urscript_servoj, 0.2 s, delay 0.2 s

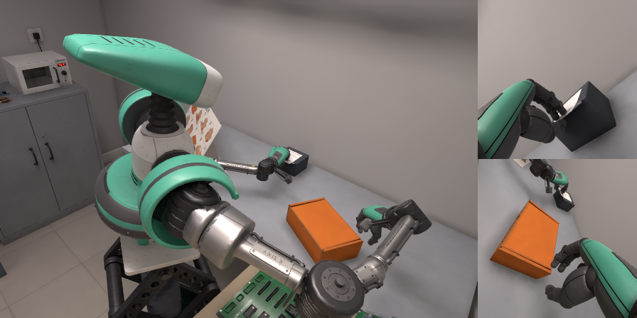R joints 71 56 -69 81 111 -63 -64, 550 -234 176, 13 6 -99, 23 97 8, 30, tips 15 25 124, 24 69 125, 6 70 125, -10 40 66, -21 39 60. L joints 24 30 -37 85 -49 -66 82, 608 333 82, 52 53 -67, -62 -30 -72, 3, tips 15 -37 124, 24 -56 126, 6 -55 125, -10 -41 60, -22 -40 55. Torso joints 321. Base. Camera -92 -680 843, 36 77 -54, 92 -39 5
servoj([1.2381, 0.9797, -1.1969, 1.4130, 1.9345, -1.1031, -1.1228]) # right
rq_move(176) # right
set_thumb([0.015, 0.025, 0.124]) # right
set_index([0.024, 0.069, 0.125]) # right
set_middle([0.006, 0.070, 0.125]) # right
set_ring([-0.010, 0.040, 0.066]) # right
set_little([-0.021, 0.039, 0.060]) # right
servoj([0.4148, 0.5265, -0.6533, 1.4883, -0.8638, -1.1541, 1.4274]) # left
rq_move(246) # left
set_thumb([0.015, -0.037, 0.124]) # left
set_index([0.024, -0.056, 0.126]) # left
set_middle([0.006, -0.055, 0.125]) # left
set_ring([-0.010, -0.041, 0.060]) # left
set_little([-0.022, -0.040, 0.055]) # left
set_torso([0.321])
set_base([0.000, 0.000, 0.0000])

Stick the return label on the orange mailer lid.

servoj([1.2389, 0.9776, -1.1971, 1.4103, 1.9342, -1.1040, -1.1231]) # right
rq_move(177) # right
set_index([0.024, 0.070, 0.125]) # right
set_middle([0.007, 0.069, 0.125]) # right
servoj([0.4215, 0.5337, -0.6411, 1.5136, -0.8360, -1.1593, 1.3900]) # left
rq_move(255) # left
set_thumb([0.017, -0.048, 0.120]) # left
set_index([0.022, -0.047, 0.123]) # left
set_middle([0.006, -0.048, 0.122]) # left
set_ring([-0.010, -0.042, 0.057]) # left
set_little([-0.022, -0.042, 0.051]) # left
set_base([0.000, 0.000, 0.0003])
